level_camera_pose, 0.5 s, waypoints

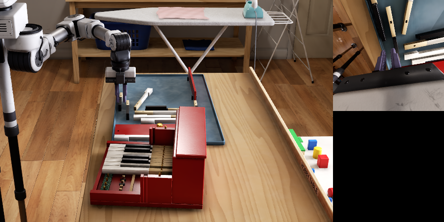R -162 775 1862, 0 100 0, 100 0 4, 14. Base. Camera 843, 1 40 91, 100 -1 0
R460694715500600500600500504014 B500500500

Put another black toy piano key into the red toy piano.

R457697731500600500600500504014
